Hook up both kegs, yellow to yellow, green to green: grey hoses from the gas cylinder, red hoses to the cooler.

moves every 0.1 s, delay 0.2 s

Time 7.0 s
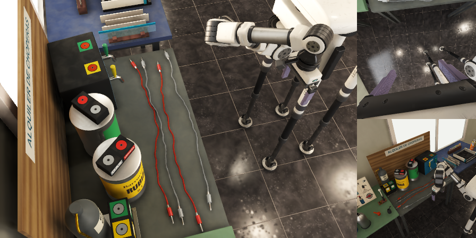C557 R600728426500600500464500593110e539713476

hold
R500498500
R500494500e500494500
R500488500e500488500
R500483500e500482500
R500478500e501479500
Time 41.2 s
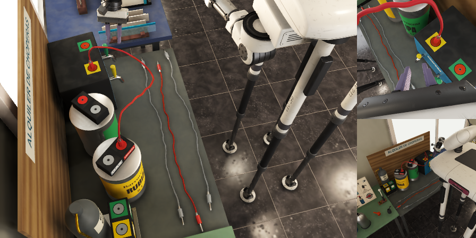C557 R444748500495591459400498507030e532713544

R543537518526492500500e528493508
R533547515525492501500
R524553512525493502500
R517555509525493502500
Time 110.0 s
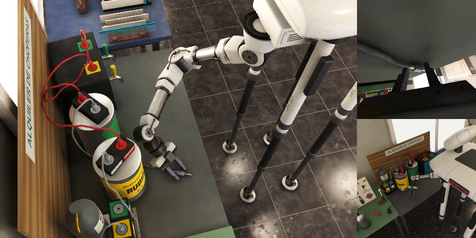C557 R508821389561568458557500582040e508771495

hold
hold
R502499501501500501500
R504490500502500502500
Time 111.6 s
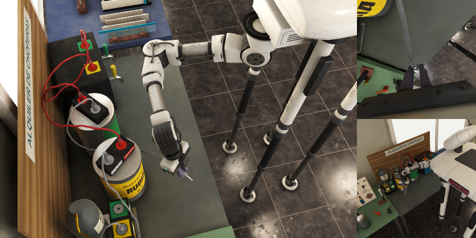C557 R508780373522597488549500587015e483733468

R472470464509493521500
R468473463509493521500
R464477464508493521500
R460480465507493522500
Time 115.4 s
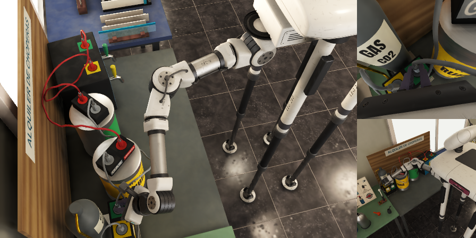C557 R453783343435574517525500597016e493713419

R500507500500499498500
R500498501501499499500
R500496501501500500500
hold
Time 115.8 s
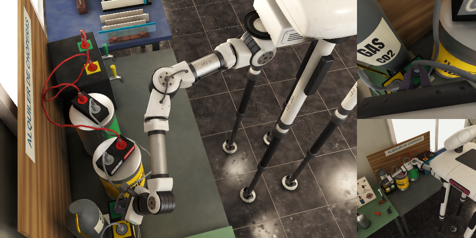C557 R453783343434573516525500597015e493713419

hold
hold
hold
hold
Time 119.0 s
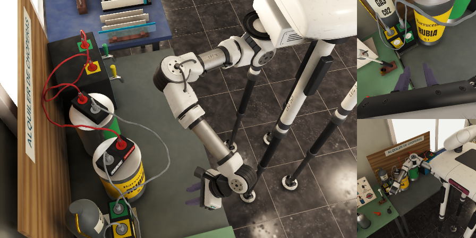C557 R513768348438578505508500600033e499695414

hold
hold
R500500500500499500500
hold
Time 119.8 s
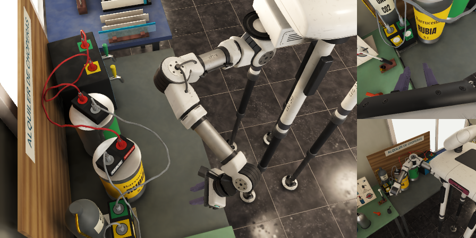C557 R515768348439579504507500600033e499695413

hold
hold
hold
hold
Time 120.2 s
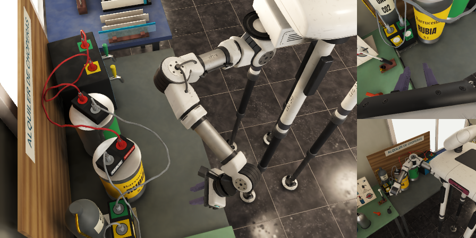C557 R515768348439579504507500600033e499695413

hold
hold
hold
hold
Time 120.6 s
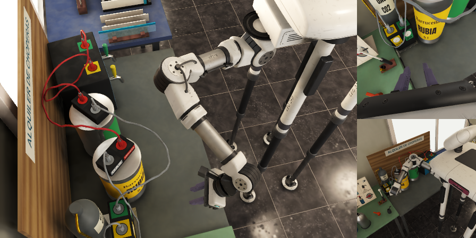C557 R515768348439579504507500600033e499695413

done
